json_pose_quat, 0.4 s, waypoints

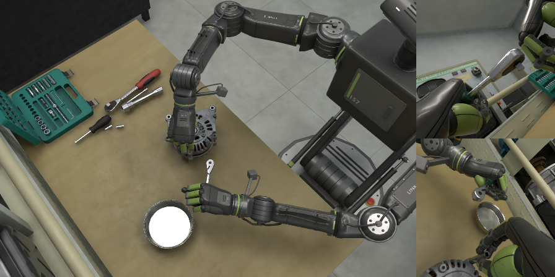R 547 -286 899, 2 0 -100, 73 69 1, 2, tips 15 39 123, 24 55 125, 6 57 124, -10 42 56, -21 41 51. L 663 -166 904, 63 -63 -46, -30 35 -89, 0, tips 24 -67 106, 21 -45 62, 6 -40 64, -10 -39 62, -18 -34 50. Camera 855 181 1968, -30 -37 -88, -76 65 -1
{"right": {"position": [0.547, -0.286, 0.899], "rotation": [0.008, 0.395, 0.919, 0.001], "gripper": 0.002, "thumb": [0.015, 0.039, 0.123], "index": [0.024, 0.055, 0.125], "middle": [0.006, 0.057, 0.124], "ring": [-0.010, 0.042, 0.056], "little": [-0.021, 0.041, 0.051]}, "left": {"position": [0.663, -0.166, 0.904], "rotation": [0.206, -0.312, 0.795, -0.478], "gripper": 0.000, "thumb": [0.024, -0.067, 0.106], "index": [0.021, -0.045, 0.062], "middle": [0.006, -0.040, 0.064], "ring": [-0.010, -0.039, 0.062], "little": [-0.018, -0.034, 0.050]}}

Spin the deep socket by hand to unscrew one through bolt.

{"right": {"position": [0.549, -0.287, 0.897], "rotation": [0.008, 0.001, 1.000, -0.002], "gripper": 0.000, "thumb": [0.016, 0.048, 0.121], "index": [0.023, 0.051, 0.123], "middle": [0.006, 0.053, 0.123], "ring": [-0.011, 0.043, 0.056]}, "left": {"position": [0.664, -0.165, 0.905], "rotation": [0.205, -0.312, 0.795, -0.477], "thumb": [0.026, -0.084, 0.090], "index": [0.020, -0.040, 0.060], "ring": [-0.011, -0.041, 0.058], "little": [-0.016, -0.036, 0.049]}}
